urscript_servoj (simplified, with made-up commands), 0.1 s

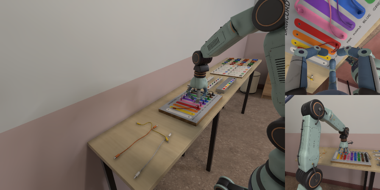R joints 24 1 114 9 52 151, 375 -152 77, 5 1 -100, -100 1 -4, 25, tips 0 -21 133, 18 10 133, -18 11 132. Torso joints 87. Base. Camera 53 584 495, 66 -62 -42, -72 -69 -9
servoj([0.4271, 0.0238, 1.9825, 0.1581, 0.8997, 2.6343])
rq_move(209)
set_thumb([0.000, -0.021, 0.133])
set_index([0.018, 0.010, 0.133])
set_middle([-0.018, 0.011, 0.132])
set_torso([0.087])
set_base([0.000, 0.000, 0.0000])

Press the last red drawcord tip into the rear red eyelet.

servoj([0.4195, -0.0074, 2.0024, 0.2228, 0.8521, 2.2342])
rq_move(210)
set_thumb([0.000, -0.020, 0.133])
set_index([0.018, 0.011, 0.133])
set_base([0.000, 0.000, -0.0001])
